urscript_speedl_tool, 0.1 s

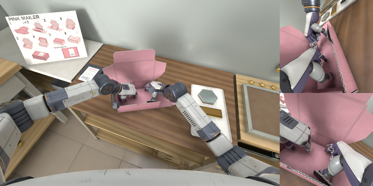R 53 626 432, -36 93 0, -17 -7 98, 50, tips 16 3 125, 15 91 126, 6 44 68, -10 41 61, -22 40 55. L -57 639 417, -3 99 14, -93 2 -37, 28, tips 15 -17 124, 15 -76 126, 6 -44 75, -10 -41 65, -22 -39 60. Base. Head 0 55. Camera 657, 0 81 58, 100 0 0

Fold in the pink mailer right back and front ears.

speedl(in_tool([-0.001, 0.003, 0.000, 0.00, 0.00, 0.00]), a=5) # right
rq_move(113) # right
set_thumb([0.000, -0.013, 0.001]) # right
set_index([0.000, 0.000, 0.000]) # right
set_middle([0.000, 0.000, 0.000]) # right
set_ring([0.000, 0.000, 0.012]) # right
set_little([0.000, 0.000, 0.000]) # right
speedl(in_tool([0.000, 0.000, 0.000, 0.00, 0.00, 0.00]), a=5) # left
rq_move(190) # left
set_thumb([0.000, 0.000, 0.000]) # left
set_index([0.000, 0.000, 0.000]) # left
set_middle([0.000, 0.000, 0.000]) # left
set_ring([0.000, 0.000, 0.000]) # left
set_little([0.000, 0.000, 0.000]) # left
set_base([0.000, 0.000, 0.00])
set_head([0.00, 0.00])
